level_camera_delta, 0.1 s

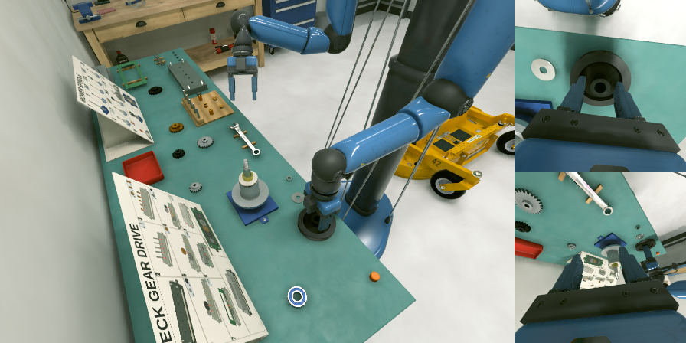R -79 459 749, -5 82 -57, 100 0 -8, 64. L 130 635 375, 0 100 0, 42 0 -91, 51. Base. Camera 673, -5 75 66, 100 7 0

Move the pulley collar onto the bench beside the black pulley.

R500500500 L491473504500501500500 B500500500
